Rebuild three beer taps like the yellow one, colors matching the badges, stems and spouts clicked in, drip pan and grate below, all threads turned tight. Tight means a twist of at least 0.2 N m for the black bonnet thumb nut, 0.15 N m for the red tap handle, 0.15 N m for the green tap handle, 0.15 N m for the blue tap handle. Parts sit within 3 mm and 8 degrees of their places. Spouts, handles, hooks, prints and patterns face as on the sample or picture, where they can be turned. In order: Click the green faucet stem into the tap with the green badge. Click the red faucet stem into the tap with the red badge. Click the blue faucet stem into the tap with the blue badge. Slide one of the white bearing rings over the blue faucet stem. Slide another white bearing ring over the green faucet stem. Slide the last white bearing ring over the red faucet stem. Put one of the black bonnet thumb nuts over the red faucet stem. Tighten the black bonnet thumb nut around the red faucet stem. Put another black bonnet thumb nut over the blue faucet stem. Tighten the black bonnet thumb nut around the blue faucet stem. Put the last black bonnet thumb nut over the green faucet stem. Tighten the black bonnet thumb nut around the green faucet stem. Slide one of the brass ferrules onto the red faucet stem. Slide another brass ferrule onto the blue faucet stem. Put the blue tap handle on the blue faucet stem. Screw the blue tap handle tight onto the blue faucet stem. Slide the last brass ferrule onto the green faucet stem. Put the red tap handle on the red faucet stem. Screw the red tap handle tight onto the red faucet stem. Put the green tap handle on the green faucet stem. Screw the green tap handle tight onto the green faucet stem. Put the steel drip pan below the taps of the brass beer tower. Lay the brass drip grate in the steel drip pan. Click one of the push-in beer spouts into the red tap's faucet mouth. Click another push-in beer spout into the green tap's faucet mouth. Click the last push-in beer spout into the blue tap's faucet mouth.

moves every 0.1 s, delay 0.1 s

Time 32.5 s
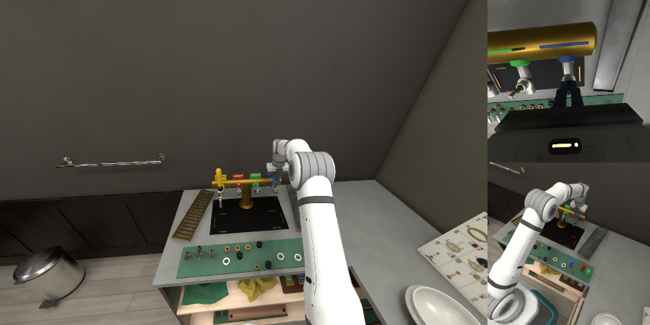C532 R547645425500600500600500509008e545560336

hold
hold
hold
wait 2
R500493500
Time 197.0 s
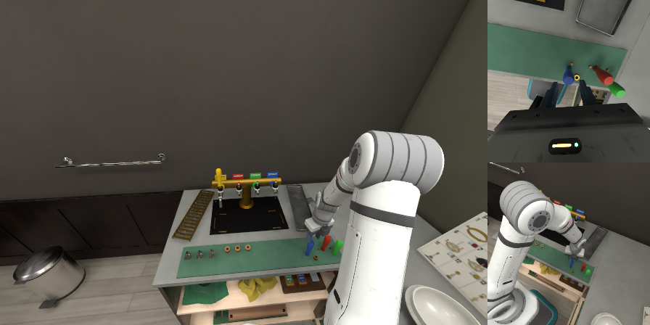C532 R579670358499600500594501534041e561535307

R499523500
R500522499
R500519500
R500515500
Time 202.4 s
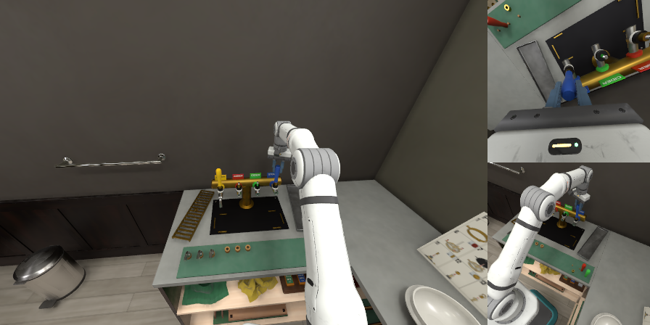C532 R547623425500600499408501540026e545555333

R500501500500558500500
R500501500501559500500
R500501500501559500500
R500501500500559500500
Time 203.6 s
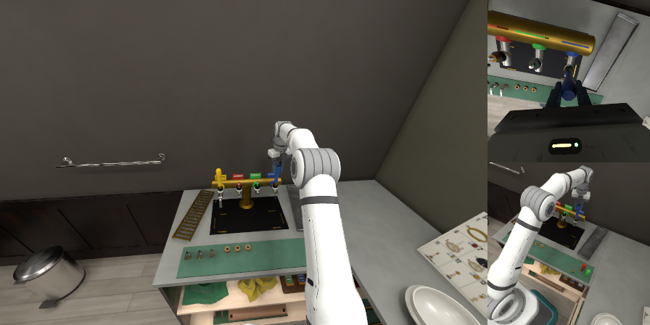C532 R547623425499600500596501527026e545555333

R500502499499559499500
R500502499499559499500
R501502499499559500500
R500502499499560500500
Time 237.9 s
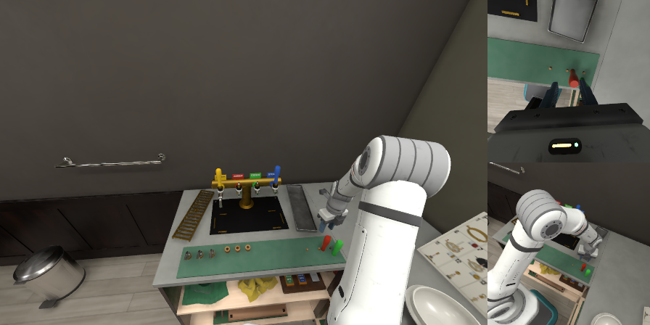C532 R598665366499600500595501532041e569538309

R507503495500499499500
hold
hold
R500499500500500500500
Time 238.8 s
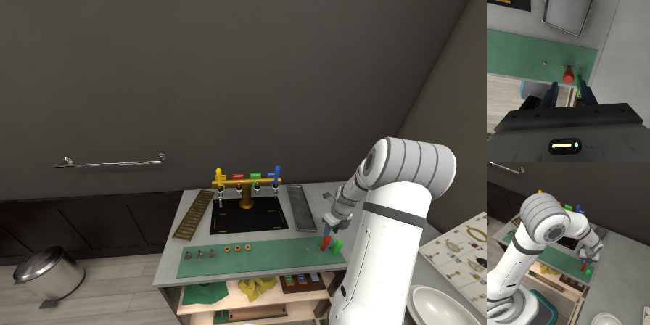C532 R601668364500600500594500534041e571539309

R499522500
R500523500
R500523500
R500519500
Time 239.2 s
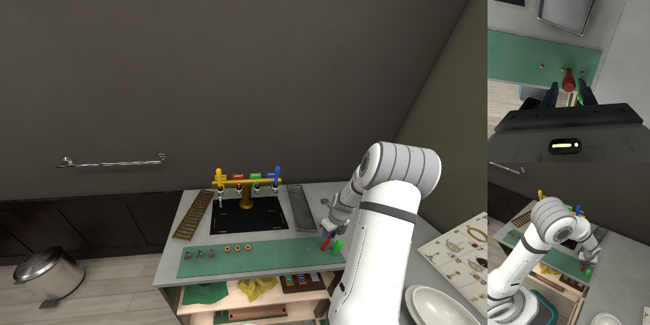C532 R601677364500600499594500534041e574544314

R500514500
R500508499
hold
hold
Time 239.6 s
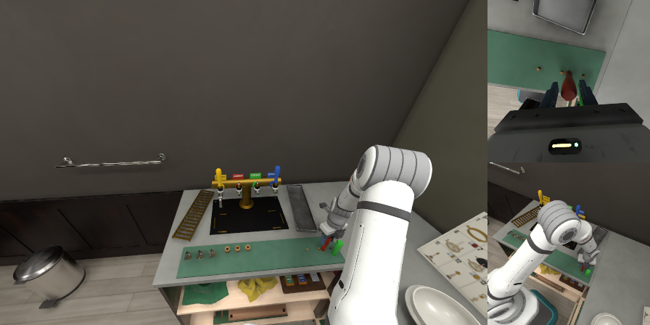C532 R601682364500600500594500534041e576547318

R500499500500500500460
hold
hold
hold
hold
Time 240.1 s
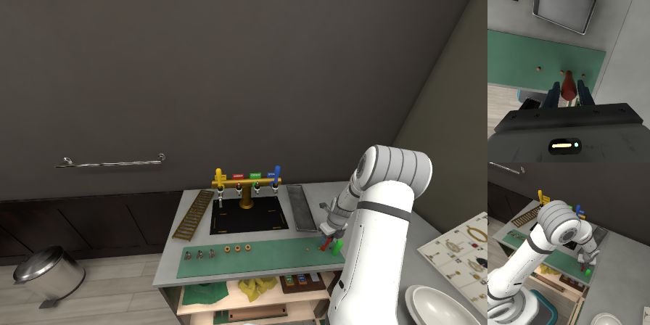C532 R601682364500600499594500534029e576547318

hold
hold
hold
R500493500
R498485501500499500500
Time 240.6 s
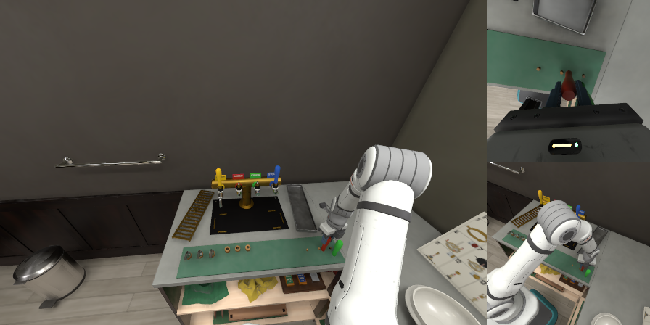C532 R601682364500600499594501534026e576547318

R491473505500493500500
R481466510500485500500
R468465517500476500500
R457469523500468500500
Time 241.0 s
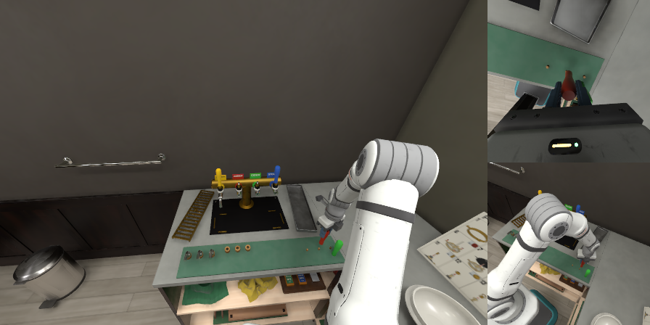C532 R593668368500600500585500553026e568540313

R453471526500464500500
R452472526500463501500
R452472526500463501500
R452472526500464500500
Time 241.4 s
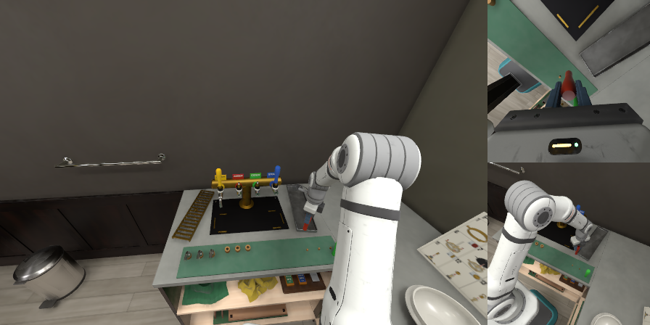C532 R575658378500600499551501586026e559537311

R453472526500464500500
R453472525500464501500
R453472525500464501500
R452472526500464500500
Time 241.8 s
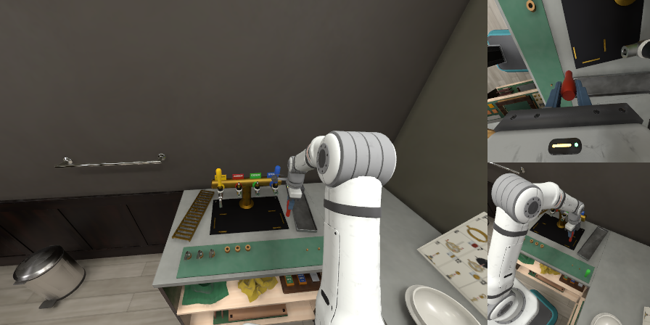C532 R555646389500600499500501600026e549536312

R452473526500463500500
R453473526500463501500
R453472525500464501500
R453472525501464501500
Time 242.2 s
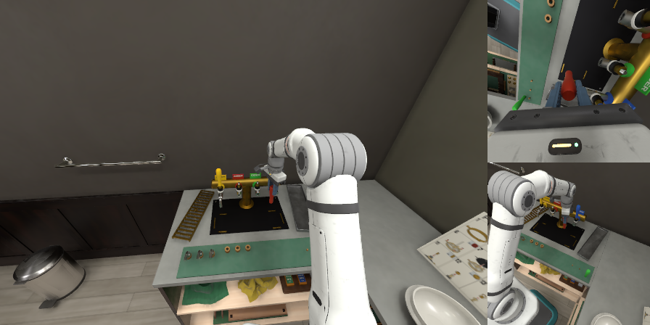C532 R535634400500600499448501585026e541539315

R452472526501464500500
R453472526500464500500
R453473526500464500500
R454474525500464501500
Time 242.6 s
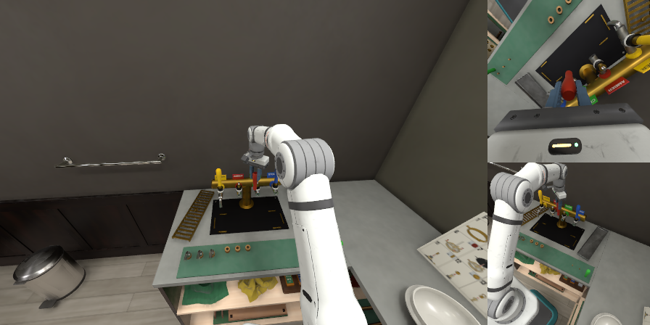C532 R514622411501600499411501547026e532544321

R457479523500466501500
R462488520500471500500
R476501513501482500500
R490509506501492501500
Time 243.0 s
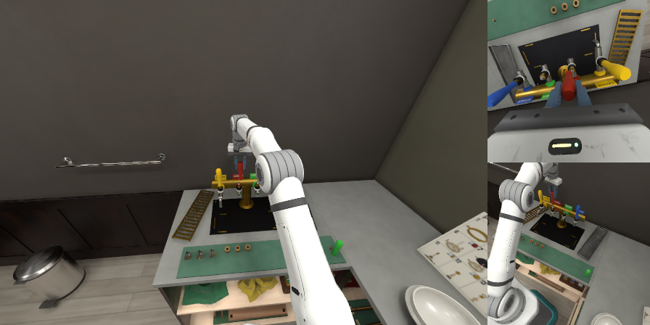C532 R497615420501600499400501502026e523556331

R499507501
R501503500500500500500
hold
hold
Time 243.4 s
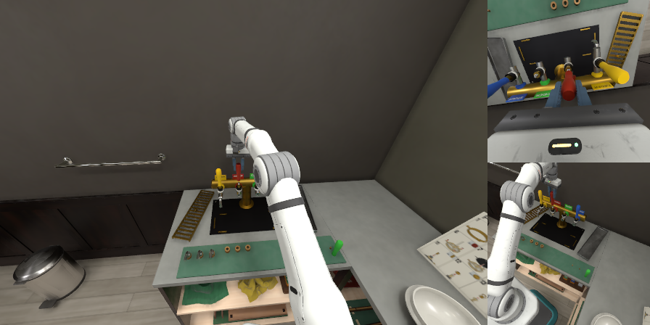C532 R496618421500600499400500499026e521558332

hold
hold
R500504499
R500508498
R500510499
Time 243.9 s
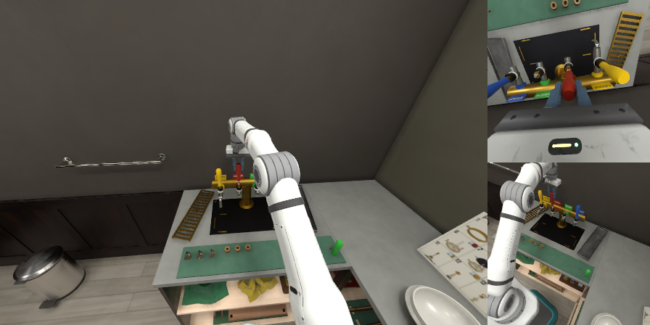C532 R496619421500600499400500499026e521558332

R500510499
R501509500
R501507500
R500504500
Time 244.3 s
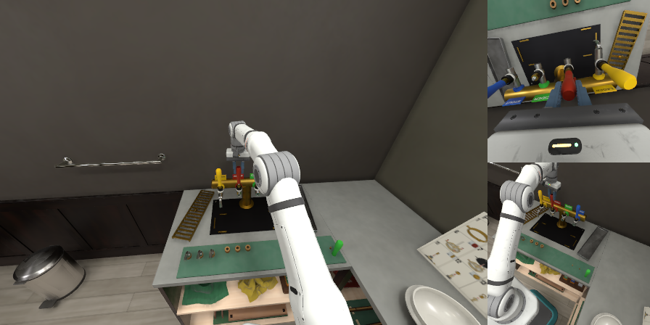C532 R496622421500600500400500499026e521558332

hold
hold
R500501500500524500500
R500501500500548500500
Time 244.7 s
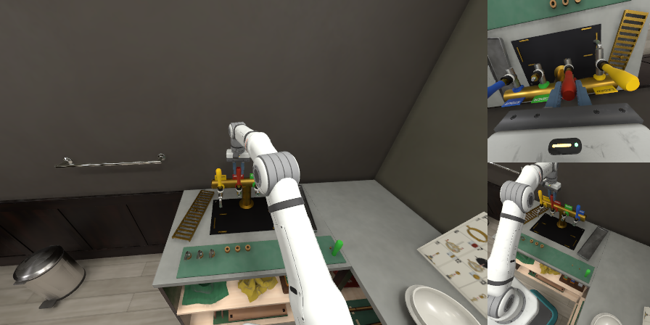C532 R496623421500600499400501502026e521558332

R500502500500558500500
R500502500500559500500
R500502499500559500500
R500502499500559500500
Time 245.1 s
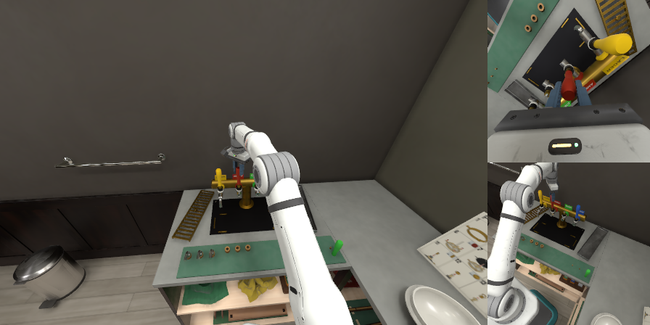C532 R496623421500600499435501576026e521558332

R501502499500559500500
R501502499500559500500
R500502499500559500500
R500502499500559500500
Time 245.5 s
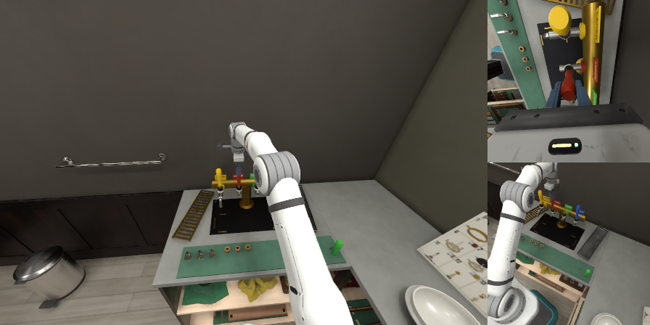C532 R496623421500600499504501600026e522558332

R500502499500559500500
R500502499500559500500
R500502499500559500500
R500502499500559500500
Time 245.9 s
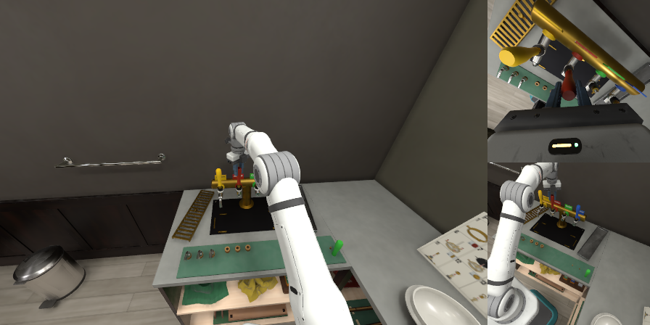C532 R496623421500600500578500562026e521558332

R500502499499560500500
R500502499499560500500
R500502499500559500500
R500502499499559500500
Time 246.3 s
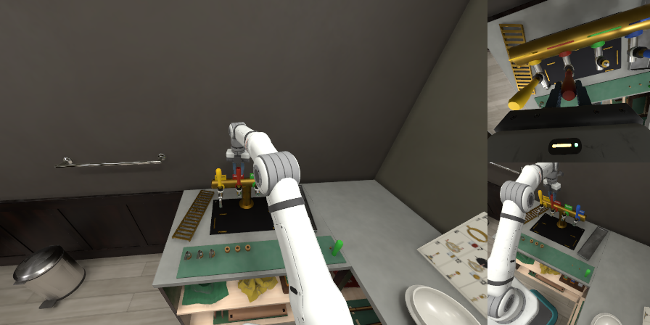C532 R496623421500600500595500470026e521558332

R500502499499559500500
R500502499500559500500
R500502499500559500500
R500502499499559500500
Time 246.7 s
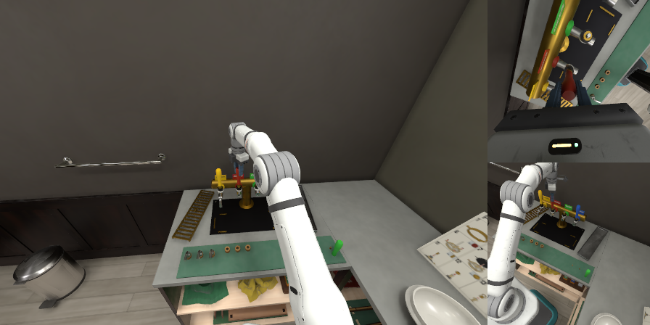C532 R496623421500600500550500413026e521558332

R500502499499559500500
R500501499499559500500
R500501499500559500500
R500501499500555500500
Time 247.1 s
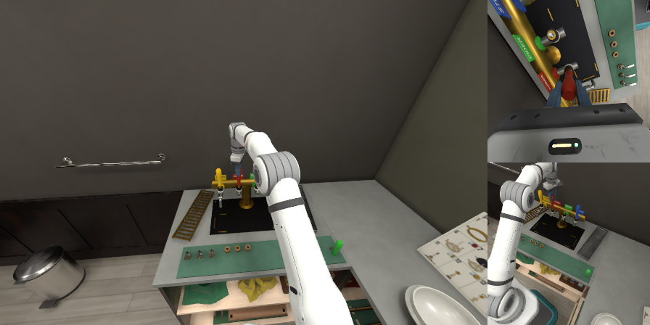C532 R496623421500600500457500410026e521558332

R500501499500535500500
R500501499500514500500
hold
hold
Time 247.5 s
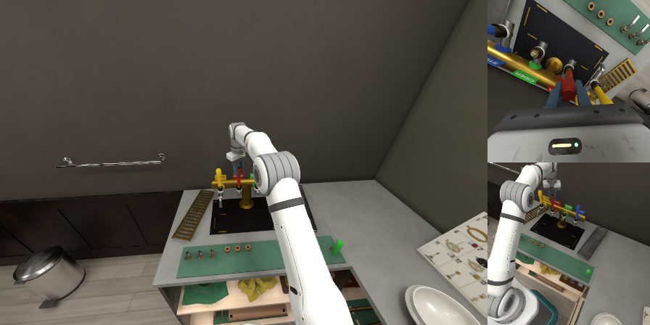C532 R496623421501600500424500436026e521558332

R500499500
hold
hold
hold
R500500499500500500510
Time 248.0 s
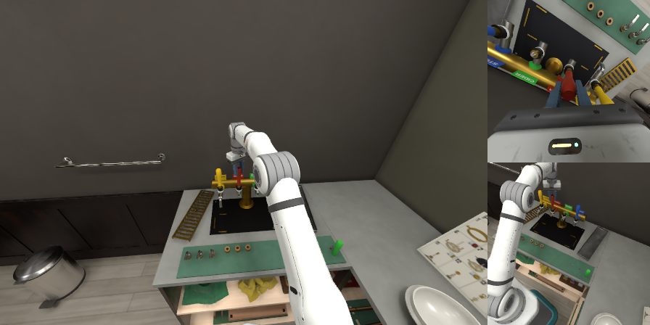C532 R496623421501600500423500436026e521558332

R500500499500500500508
hold
R500499500
R500500500500498500500
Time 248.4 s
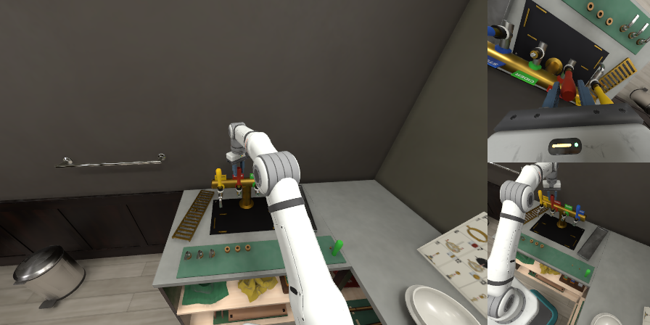C532 R496623421501600500423500436034e521558332

R500501500500481500500
R500501500500458500500
R500501500500445500500
R500500500500442500500
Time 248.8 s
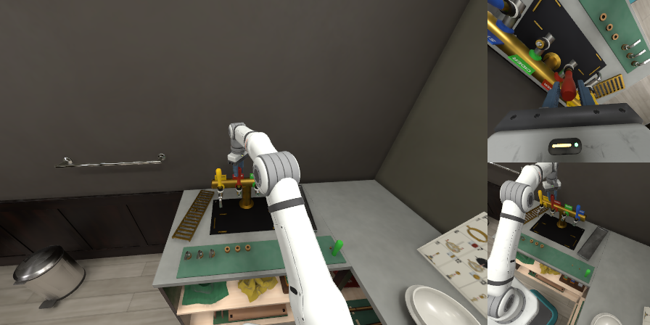C532 R496624421500600500455500411034e521558332

R500499500499442500500
R500499499499441500500
R500500500500441500500
R500499500500442500500
